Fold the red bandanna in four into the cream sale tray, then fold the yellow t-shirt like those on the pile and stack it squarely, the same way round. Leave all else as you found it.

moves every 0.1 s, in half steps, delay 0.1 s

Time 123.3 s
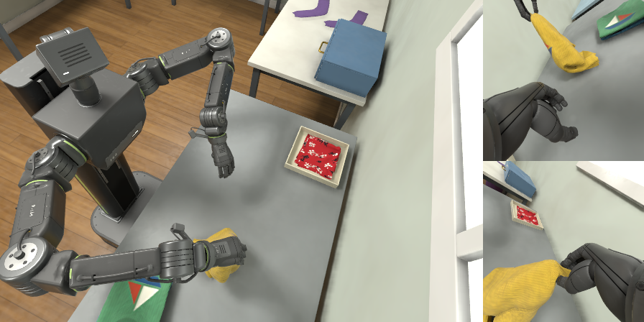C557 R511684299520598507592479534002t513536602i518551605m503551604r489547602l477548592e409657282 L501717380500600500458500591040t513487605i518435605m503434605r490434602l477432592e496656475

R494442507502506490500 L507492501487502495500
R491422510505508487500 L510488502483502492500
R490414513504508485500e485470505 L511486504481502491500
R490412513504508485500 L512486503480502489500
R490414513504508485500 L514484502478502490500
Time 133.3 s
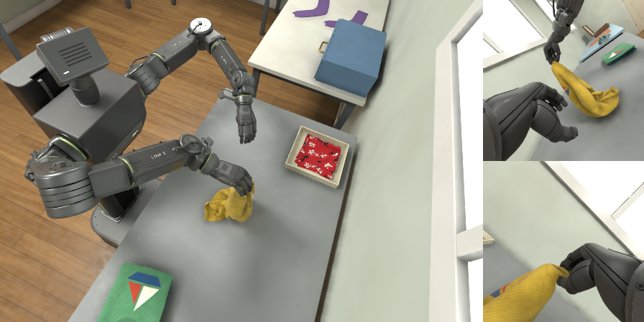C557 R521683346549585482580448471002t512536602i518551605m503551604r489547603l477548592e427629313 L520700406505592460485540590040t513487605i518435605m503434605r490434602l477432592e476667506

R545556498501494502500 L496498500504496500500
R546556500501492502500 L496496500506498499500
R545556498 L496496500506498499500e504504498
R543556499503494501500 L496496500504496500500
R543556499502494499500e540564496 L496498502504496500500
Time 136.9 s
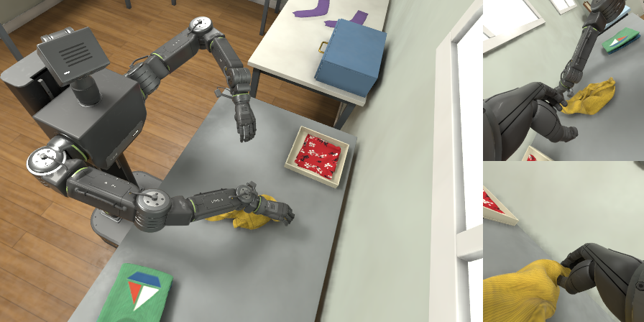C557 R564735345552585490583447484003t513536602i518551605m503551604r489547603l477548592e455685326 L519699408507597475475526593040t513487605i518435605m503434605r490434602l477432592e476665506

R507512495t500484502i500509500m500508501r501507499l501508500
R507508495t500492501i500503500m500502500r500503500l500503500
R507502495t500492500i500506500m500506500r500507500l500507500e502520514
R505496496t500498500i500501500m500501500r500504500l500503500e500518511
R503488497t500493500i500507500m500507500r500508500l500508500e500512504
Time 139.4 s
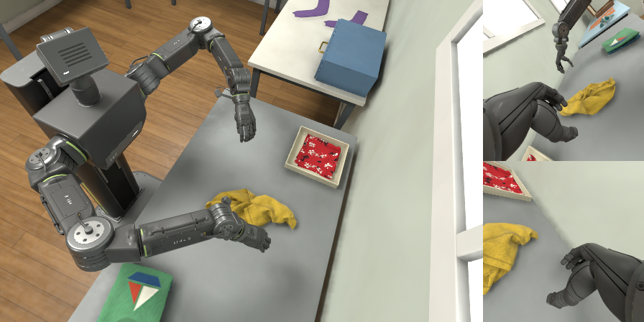C557 R528712315502600500600498494055t512505604i518573605m503573605r490574602l477573592e432661295 L519699407507597475475526593040t513487605i518435605m503434605r490434602l477432592e476665506

R494500496
hold
hold
L497498497
R497498499 L497494493497502499500
L498486481493506499500
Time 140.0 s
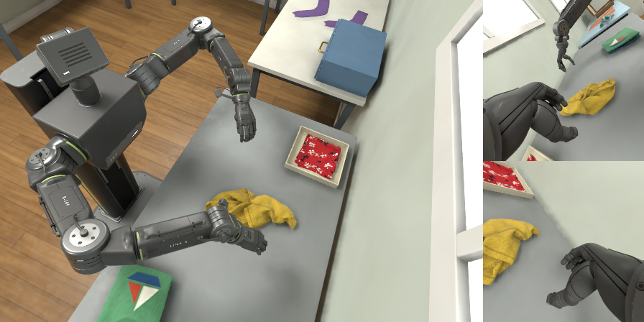C557 R526713314500600500600500495055t512505604i518573605m503573605r490574602l477573592e431661294 L519699407507597475475526593040t513487605i518435605m503434605r490434602l477432592e476665506

L500476465486512498500e516482482
L502466449478516494500e522478475
L505454432470518491500e530478465
L512442418464516488500e534474459
L522430407459512485500e541476449
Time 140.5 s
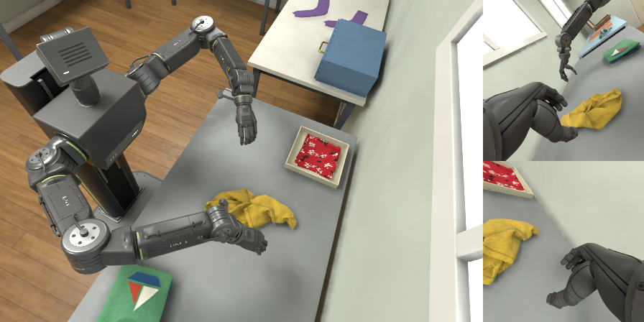C557 R527712314500600500600500495055t512505604i518573605m503573605r490574602l477573592e431661294 L520694399507593464484537592040t513487605i518435605m503434605r490434602l477432592e479662502

L536424399455504483500e545474439
L551422392452494480500e549476428
L567426390455482478500e551478418
L581440392462470479500e553486411
L590460397473460483500e552494405
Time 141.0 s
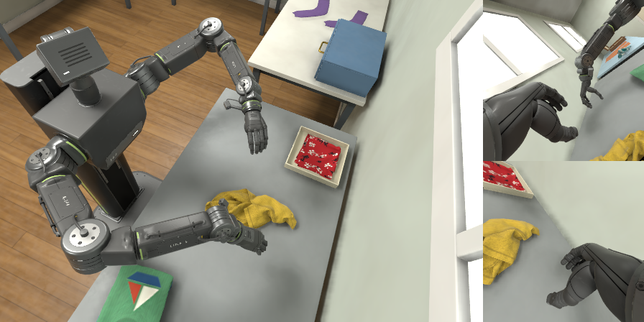C557 R527712314500600500600500495055t512505604i518573605m503573605r490574602l477573592e431661294 L528678378516577438492564576040t513487605i518435605m503434605r490434602l477432592e488656489

L593490404489452490500e551504399
L588522411505448496500e549514393
L573560422524450505500e544520391
L545594430541458515500e537526392
L514618437554468524500e532532390
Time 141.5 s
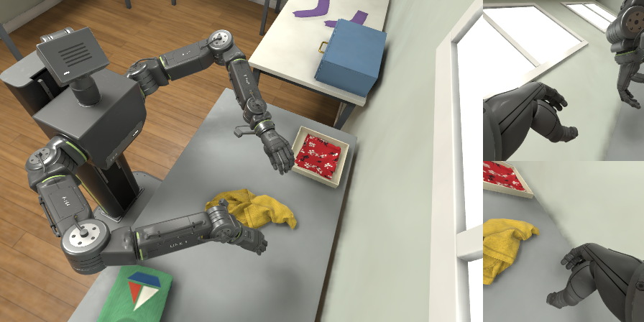C557 R527713314500600500600500495055t512505604i518573605m503573605r490574602l477573592e431661294 L547677358540571442474570567040t513487605i518435605m503434605r490434602l477432592e498656469

L489628446564480531500e524532391
L473626457566492536500e518534396
L461616467564500542500e510532399
L451600473559510544500e505530406
L439582476550516544500
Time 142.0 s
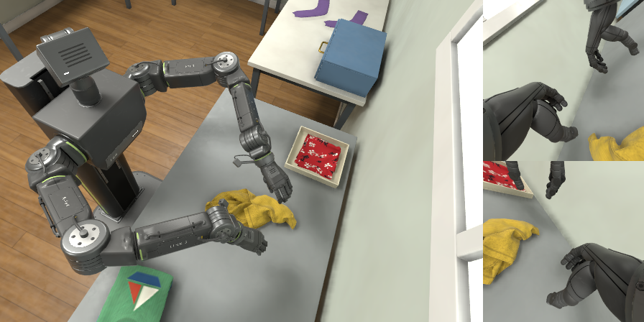C557 R526713314500600500600500495055t512505604i518573605m503573605r490574602l477573592e431661294 L547703348529594483453530583040t513487605i518435605m503434605r490434602l477432592e502662448

L433564477538522542500
L435548481530522537500
L445534485520520531500
L458520490512516521500
L474510496506510513500
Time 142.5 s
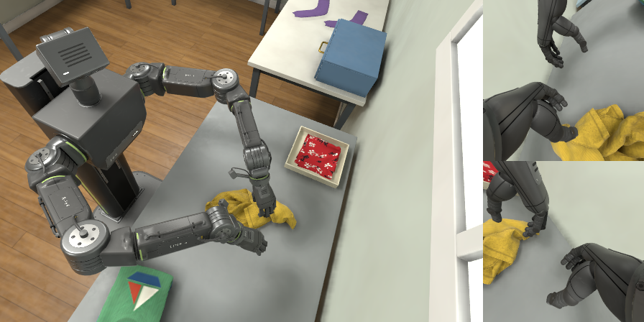C557 R526713314500600500600500495055t512505604i518573605m503573605r490574602l477573592e431661294 L535716345501600509462492592040t513487605i518435605m503434605r490434602l477432592e502667434

hold
hold
L498498501
hold
hold
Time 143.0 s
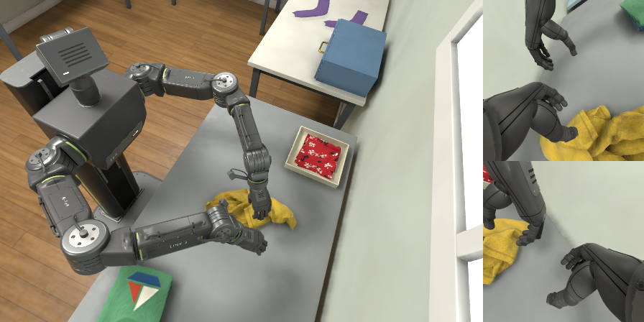C557 R526713314500600500600500495055t512505604i518573605m503573605r490574602l477573592e431661294 L531718344495599511466488593040t513487605i518435605m503434605r490434602l477432592e502668432

R495500498 L498506501t500503500i500497500m500497500r500497500l500497500
R491502495 L499514503m500498500l500498500
R490502491 L497522503t500505500i500495500m500495500r500494500l500497500
R489502490 L497524503t500502500i500498500m500498500r500498500e500508496
R487502490 L496524502t500506500i500494500m500494500r500494500l500494499
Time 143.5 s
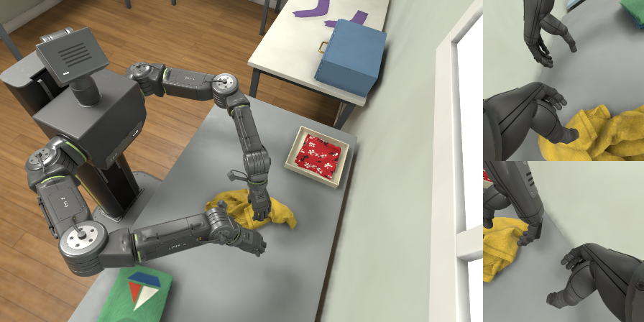C557 R526713313500600500600500495055t512505604i518573605m503573605r490574602l477573592e430661293 L531720344496599512466488593047t513490605i518431606m503431605r490430602l477429592e502669432

R487502490 L498524501t500502500i500498500m500498500r500498500l500498500
R487502490 L498524501t500507500i500493500m500493500r500493500l500497499
R488504488 L499524503t500503500i500498500m500498500r500498500l500498500
R488504488 L499522503t500507500i500493500m500493500r500493500l499493498
R487504490 L499522503t500503500i500497500m500497500r500497500l500497499
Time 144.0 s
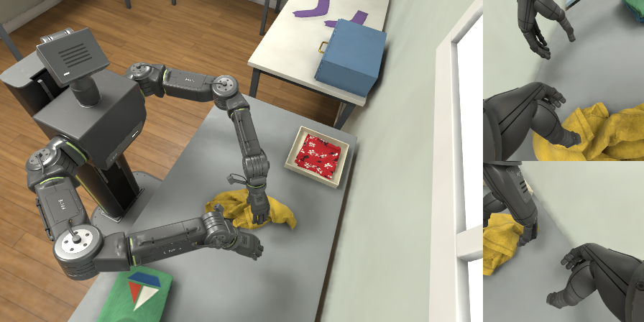C557 R523714310500600500600500495055t512505604i518573605m503573605r490574602l477573592e428662291 L531726344496599512466488593059t512496605i518425606m503425605r490424602l477424591e502671432

R487502490 L498524501t500507500i500493500m500493500r500493500l500494498
R487502490 L498524501t500504500i500497500m500497500r500497500l500498499
R489502490 L498524501t500507500i500494500m500493500r500494500l499494497
R489502490 L499522503l499495497
L497516503
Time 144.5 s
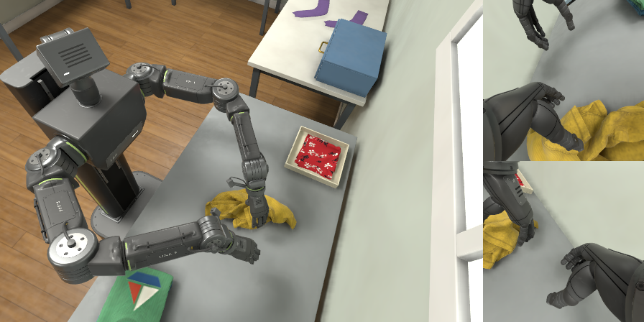C557 R521715308500600500600500495055t512505604i518573605m503573605r490574602l477573592e425663290 L531730344495599512466488593074t512504605i518417606m503418605r490417602l477420590e502674431

R495500498
hold
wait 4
R500498504 L499498503
hold
hold
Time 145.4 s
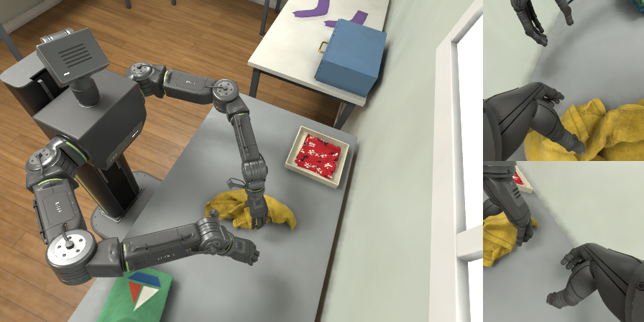C557 R521715307500600500600500495055t512505604i518573605m503573605r490574602l477573592e424663289 L531732344496599511466488593080t512507604i518415605m503414605r490414602l477418589e502675431

L499498503
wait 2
L499512503497500499500
L501528502
L502536504497500499500
L503536503
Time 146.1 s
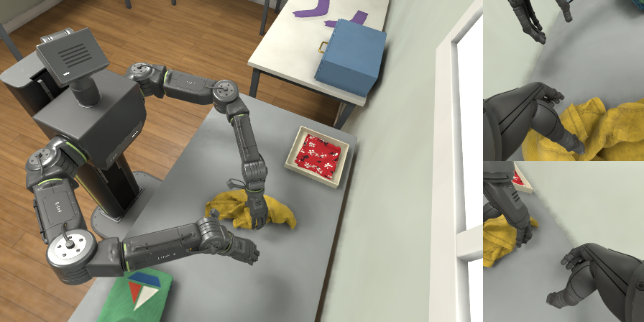C557 R521715307500600500600500495055t512505604i518573605m503573605r490574602l477573592e425663289 L532735344496599511466489593080t512507604i518415605m503414605r490414602l477418589e502676432

L502532504
L501524502
hold
hold
L499502503
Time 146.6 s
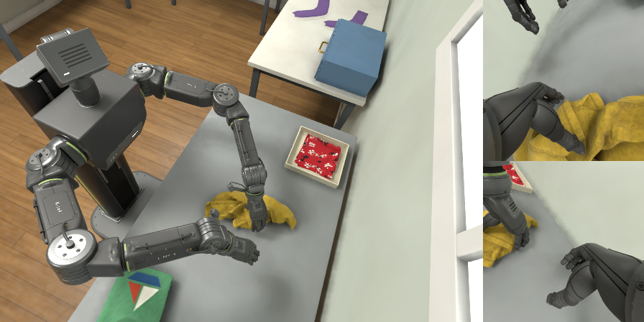C557 R521715307500600500600500495055t512505604i518573605m503573605r490574602l477573592e425663289 L532741344496599510466489594080t512507604i518415605m503414605r490414602l477418589e502680431

Lt500497500i500501500m500502500r500502500l500499500
Lt500497501i500499500m500501500r500504500l500501500
Lt500492501i500501500m500502500r500504500
Lt500499500i500500499m500502500r500501500l499499500
Lt500497500i500498499m500501500r500501500l499500500
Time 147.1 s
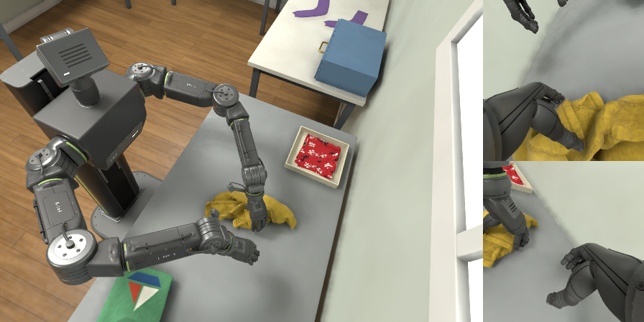C557 R521715307500600500600500495055t512505604i518573605m503573605r490574602l477573592e425663289 L533741344496599510466489593073t512502605i518417606m503416605r490418602l477419589e502680431

Lt500493501i499500500m500502500r500502500l500501501
Lt500502500i500498499m500501500r500499500l500499500
Lt500499500i500496499r500502500l500501501
Lt500496500i500498500m500502500
Lt501488500i500501500m500503500
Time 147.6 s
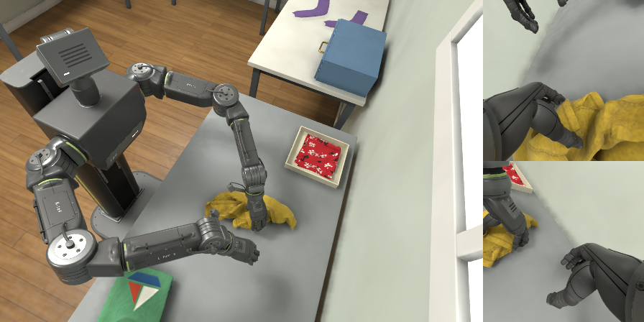C557 R521715307500600500600500495055t512505604i518573605m503573605r490574602l477573592e425663289 L533741344496599510466489593070t512500605i517418606m503418605r490419602l477418589e502680431

Lm500503500
Lt500491500i500504501m500504500r500502500l500502501
Lt500510499i500499499m500499500r500499500l500499500
Lt500504499i500497499m500501500r500502500l500502501
Lt500498499i500499499m500502500r500503500l500502501
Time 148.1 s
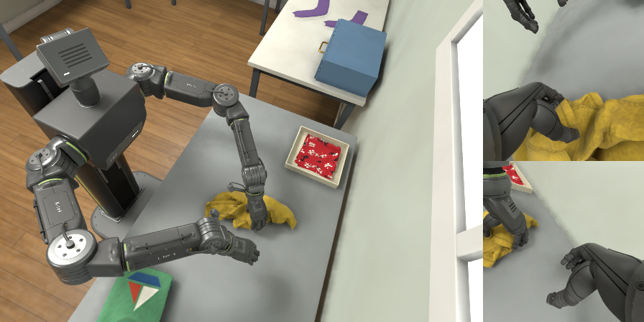C557 R521715307500600500600500495055t512505604i518573605m503573605r490574602l477573592e425663289 L533741344496599510466489593060t513493606i517421607m503421605r490421602l477420590e502680431

Lt500488499i500503500m500504500
Lt500488499i500506501m500504500l500502501
Lt500490499i500506500m500505500r500504500l500504501
Lt500493499i500506500m500506500r500505500l500505501
Lt500497499i500504499r500506500l500505501
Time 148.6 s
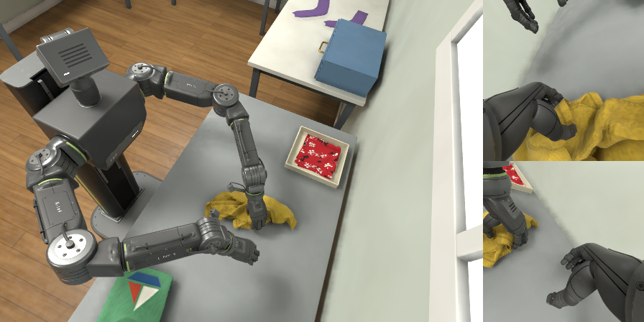C557 R521715307500600500600500495055t512505604i518573605m503573605r490574602l477573592e425663289 L533741344496599510466489593043t513482604i517425607m503426605r490426602l477425592e502680431

Li500503499m500505499r500506500l500505500
Lt500501500r500505500l500505500
Lt500499501i500502500m500504500r500505500l500504500
Lt500498500l500503500
Lt500497500i500503500m500503500r500503500
Lt500492498i500506499m500504499r500503500l500503500
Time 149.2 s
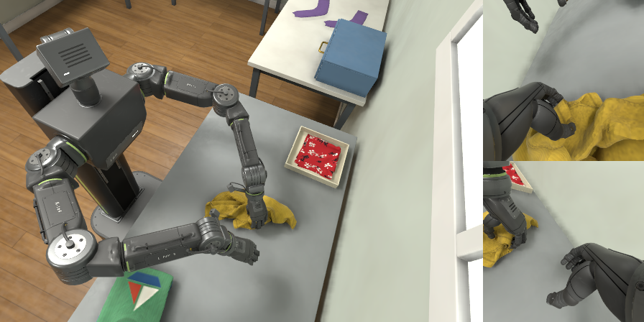C557 R521715307500600500600500495055t512505604i518573605m503573605r490574602l477573592e425663289 L533741344496599510466489593034t513479604i517430606m503434605r490435602l477433592e502680431

Lt500492498m500504499
Lt501491498i500506499m500505500r500503500l500503500
Lt501493499i500504500m500504500r500503500l500503500
Li500504500m500504500r500503500l500503500
Lt500495499i500504500m500504500r500504500l500504500
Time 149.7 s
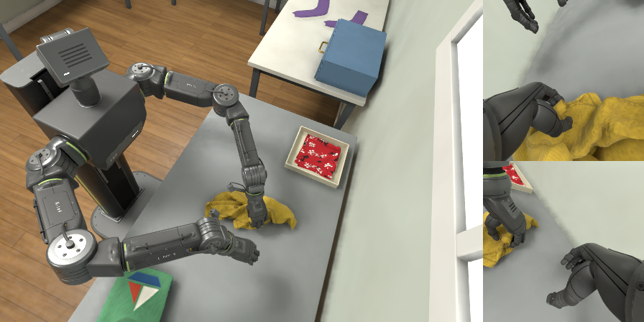C557 R521715307500600500600500495055t512505604i518573605m503573605r490574602l477573592e425663289 L533741344496599510466489593017t514469602i517438605m504440604r490439602l477437592e502680431

Ll500504500
Lt500496499i500503499m500503500r500504500l500504500
Li500503500m500503500l500503500
Lt500497500r500503500
Li500503500m500502500l500502500
Lt500496499i500503499m500503499r500502500l500502500
Lt500496499i500503499r500502500l500503500
Lt500496499m500503500r500502500
Li500503500
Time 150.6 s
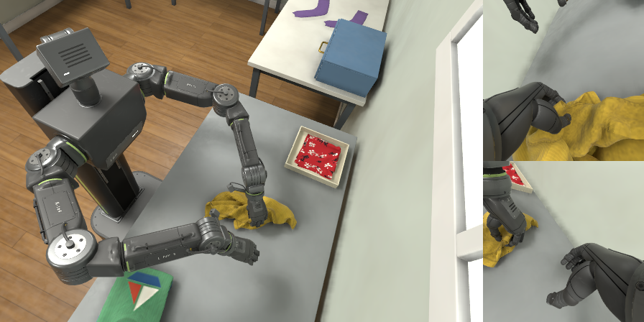C557 R521715307500600500600500495055t512505604i518573605m503573605r490574602l477573592e425663289 L533741344496599510466489593006t514464602i517444604m504446604r490446602l477445592e502680431

Lt500496499
Lt500495498m500503499r500502500l500501500
Lt500494498i500504499m500504499l500502500
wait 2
Li500504499r500501500
L497494503499500498500l500501500e500496500
L499478507497500497500e503484507
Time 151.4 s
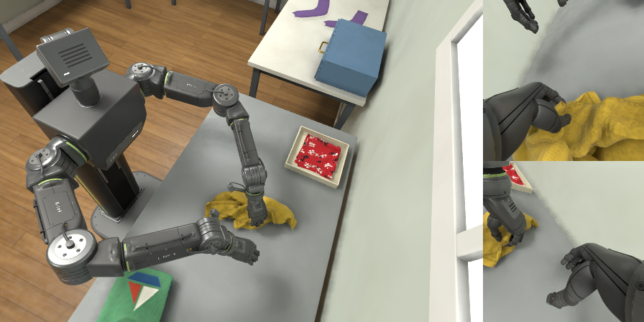C557 R521715307500600500600500495055t512505604i518573605m503573605r490574602l477573592e425663289 L533741344496599510466489594005t513464602i517445605m503447605r490449603l477448592e502680431

L500460511492500497500
L502448514490500498500
L506442519489500496500
L508442523489502496500r500501500
L510440524490504498500
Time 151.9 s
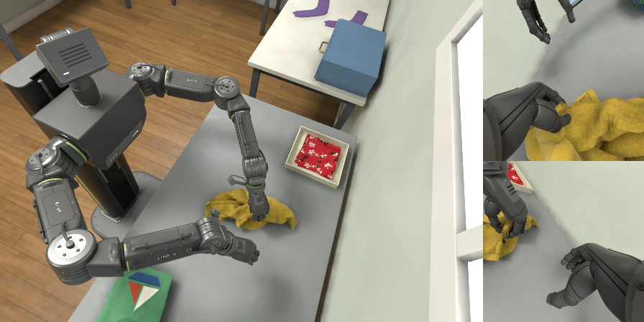C557 R521715307500600500600500495055t512505604i518573605m503573605r490574602l477573592e425663289 L533733347498600505466495594005t513464602i517445605m503447605r490449603l477448592e503676436

L511440526490504498500
L512442527490504498500
L514442531492504497500
L516444532492504497500e499482533
L515446533492504497500t501494498
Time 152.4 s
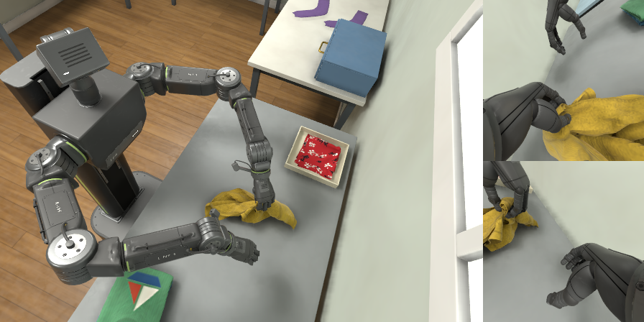C557 R521715307500600500600500495055t512505604i518573605m503573605r490574602l477573592e425663289 L537721352501600498469502595005t513464602i517445605m503447605r490449603l477448592e504672444

L515450535490504498500
L516454537490504498500
L518460540490504498500
L517464543492504497500i500505499m500504499
L518468545492504497500
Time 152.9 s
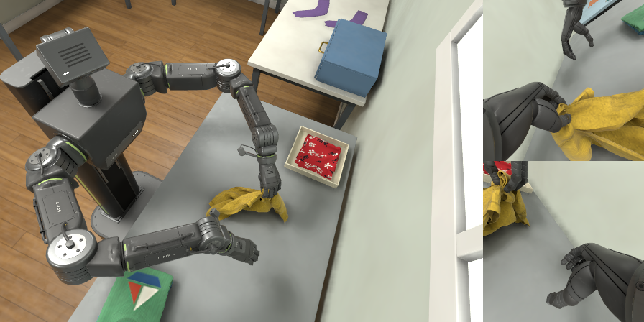C557 R521715307500600500600500495055t512505604i518573605m503573605r490574602l477573592e425663289 L540711359502600491472509595005t514463602i517445605m503447605r490449603l477448592e504670452

L518468547490504498500t500493498
L520470550490506498500r500501499
L521472552490506498500l500501500
L521476557489506496500t500492497i500505499m500505498r500502500e494504540
L521478558489506496500
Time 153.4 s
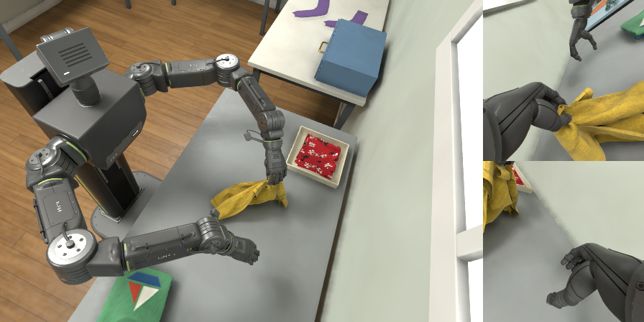C557 R521715307500600500600500495055t512505604i518573605m503573605r490574602l477573592e425663289 L544706367503599485475515596004t514463603i517445605m503448606r490450602l477449592e503671461

L521482557490504498500l500501500
L516488541i500506498
L508492523497502499500
hold
L499498503
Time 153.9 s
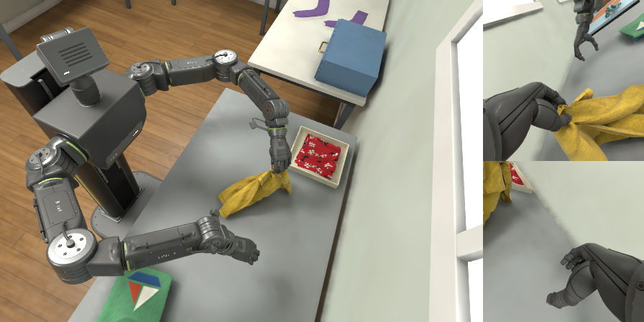C557 R521715307500600500600500495055t512505604i518573605m503573605r490574602l477573592e425663289 L549703377504598480478521595004t514463603i517445605m503448605r490451603l477450592e501672469

hold
hold
hold
hold
hold
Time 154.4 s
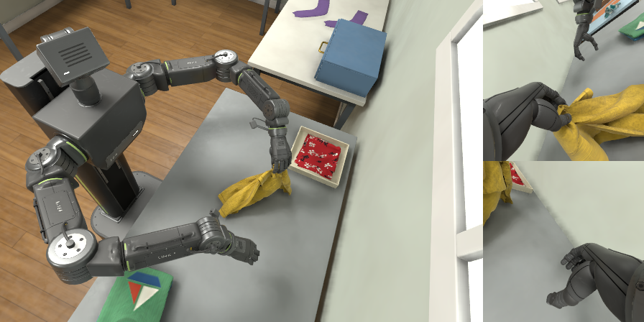C557 R521715307500600500600500495055t512505604i518573605m503573605r490574602l477573592e425663289 L549703377505598480478521595004t514463603i517445605m503448605r490451603l477450592e501672469

R478506519500498500500
R457510536500496500500
R442514552500494500500e471492484
R440516557500494500500e475492487
R442520561500494500500e480496489
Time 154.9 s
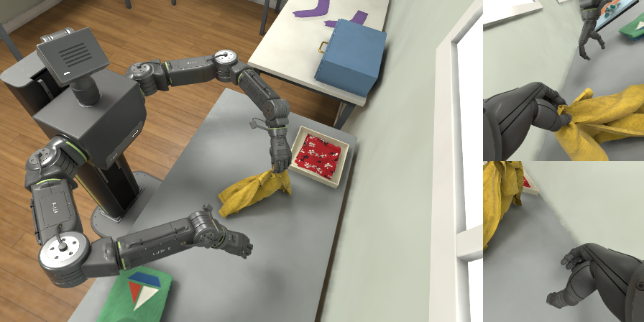C557 R515717313500600499600500497055t512505604i518573605m503573605r490574602l477573592e422662287 L549703377505598480478521595004t514463603i517445605m503448605r490451603l477450592e501672469

R446522561500494500500e486496493
R449524564
R454524564
R458526569
R461528570
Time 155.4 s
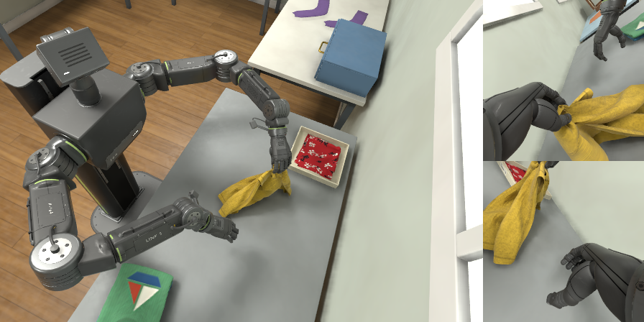C557 R505722326501600499600499500055t512505604i518573605m503573605r490574602l477573592e419661286 L549703377505598480478521595004t514463603i517445605m503448605r490451603l477450592e501672469

R464530573
R470528570
R479520551
R487512530
hold
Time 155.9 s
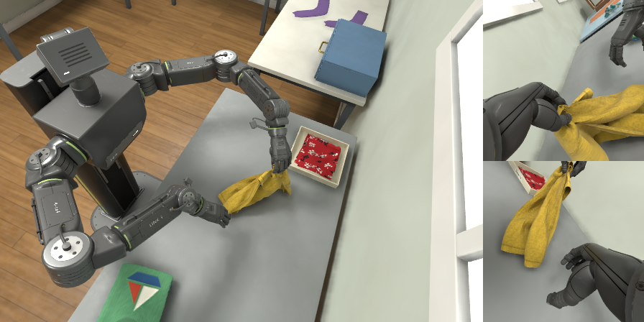C557 R499727339500600499600500500055t512505604i518573605m503573605r490574602l477573592e422663288 L549703377505598480478521595004t514463603i517445605m503448605r490451603l477450592e501672469

hold
hold
hold
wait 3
R511484495513506499500t500501500r500499500l500502500
R523468492524512496500t500502500i500499500m500499500
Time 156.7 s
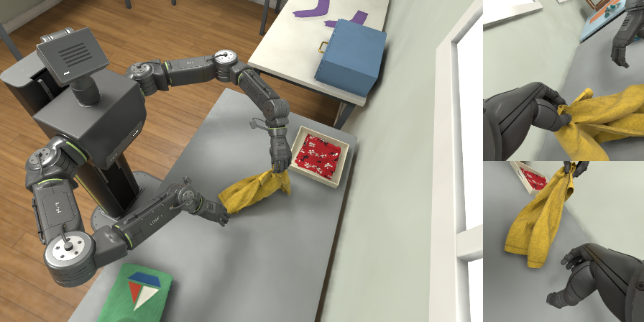C557 R498728340500600500600500500055t512505604i518573605m503573605r490574602l477573592e423664288 L549703377505598480478521595004t514463603i517445605m503448605r490451603l477450592e501672469

R532458493534518494500t500501500l500501500
R537456495538520492500r500498500l500499500e490504493
R537458499539522494500t500501500i500499500
R538458501539522494500l500499500
R537462504537522495500t501506500i500497500m500498500l500499500
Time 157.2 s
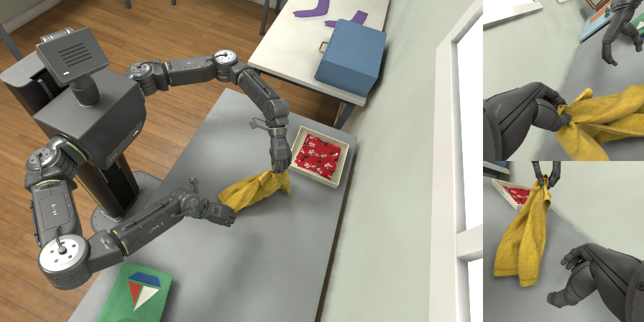C557 R504721339504598518599498490053t512506604i518572605m503572606r490572602l477574592e421664286 L549703377505598480478521595004t514463603i517445605m503448605r490451603l477450592e501672469

R536464506538522492500t500502500i500498500r500499500l500499500
R535466511538522492500t500504500i500497500l500499500
R534468513538520492500t499500500i500499500r500498500l500499500
R533470516538520492500t500499500m500499500r500499500
R533474516537522490500t500499500r500499500
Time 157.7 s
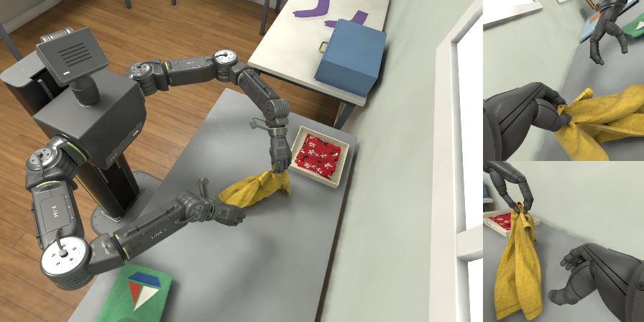C557 R513713342514588545596498472047t512510604i518569605m503571606r490571602l477572592e421667286 L549703377505598480478521595004t514463603i517445605m503448605r490451603l477450592e501672469

R531476521536522486500
R534478527534522483500e517522508
R533478531534522483500e523530512
R534480537533524481500m500499500r500499500l500499500e523536512
R536482541533524481500e529550516
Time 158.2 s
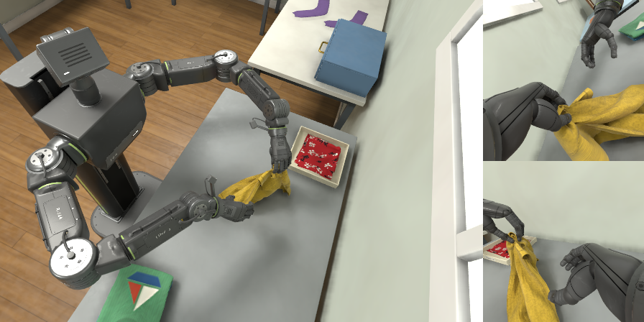C557 R521708347530573562591499458047t512509604i518569605m503570606r490570602l477572592e424672287 L549703377505598480478521595004t514463603i517445605m503448605r490451603l477450592e501672469

R535484546533524481500t500501500i500499500
R535486550534522483500
R533488549532522484500
R522490536523516488500
hold
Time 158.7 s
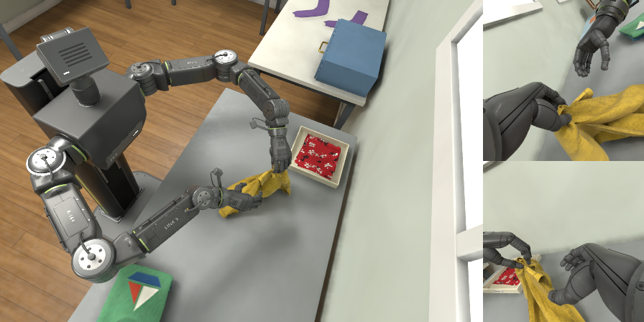C557 R530704356548553570582500443046t512510604i518568605m503569606r490569602l477571592e430683291 L549703377505598480478521595004t514463603i517445605m503448605r490451603l477450592e501672469

R503496507
hold
hold
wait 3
R496500500
hold
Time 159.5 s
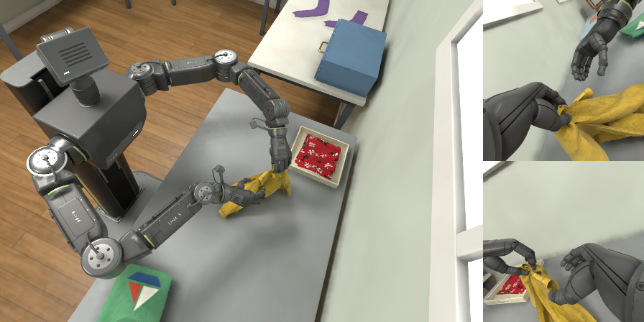C557 R532703359553547571580500440046t512510604i518568605m503569606r490569602l477571592e432687293 L549703377505598480478521595004t514463603i517445605m503448605r490451603l477450592e501672469

R497500497
R497498499
R497498499
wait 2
R503504507t500503500i500498500m500499500r500499500l500499500
R509508516t501508499i500496500m500497499r500498500l500498500
R514512522t500502500i500499500m500499500
R515514524t500507499i500496499m500497499r500497500l500497500
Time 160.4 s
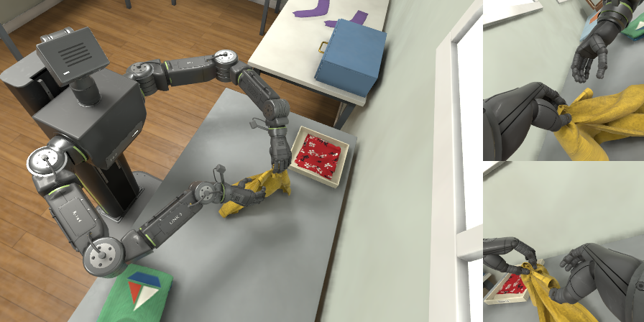C557 R533704360553547571580500440040t513514604i518566605m503567605r490568602l477569592e433687294 L549703377505598480478521595004t514463603i517445605m503448605r490451603l477450592e501672469

R515516524t500499500i500499500m501500500l500498500
R515516524t500505500i500497500m500498500r500496500l500496500
R515514524t500499501i500499501r500498500l500498500e521508523
R512512523t500502500i500499500m500499500r500498500l500498500e521508523
R509510516t500508499i500495500m500497500e513502514
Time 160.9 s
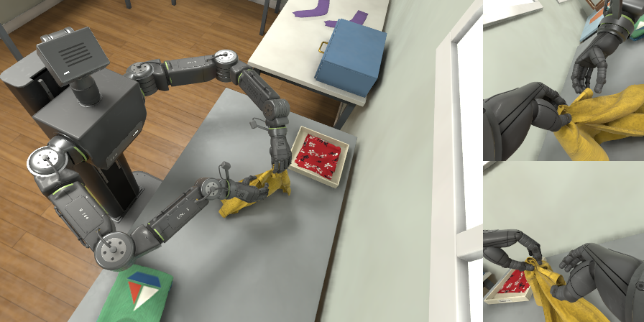C557 R536707365553547571580500440035t513517604i518563605m503565605r490564602l477565592e437690298 L549703377505598480478521595004t514463603i517445605m503448605r490451603l477450592e501672469

Rt500501500i500499500m501500500
Rt500497500m500498500
Rt500497501i500499500m500498500r500497500l500498500
Rt500502500m500499500
Rt500509499i500495499m500499500l500498500
